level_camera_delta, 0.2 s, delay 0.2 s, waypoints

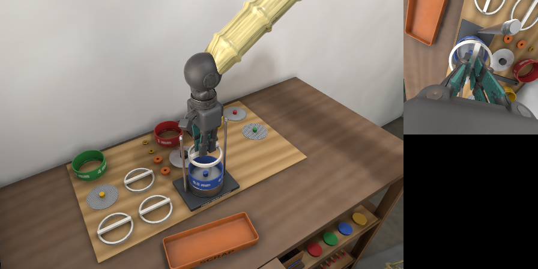R -6 571 608, 0 100 0, -55 0 83, 9. Base. Camera 748, -2 65 76, 100 3 0

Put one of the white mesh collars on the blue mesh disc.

R500548500500501501491
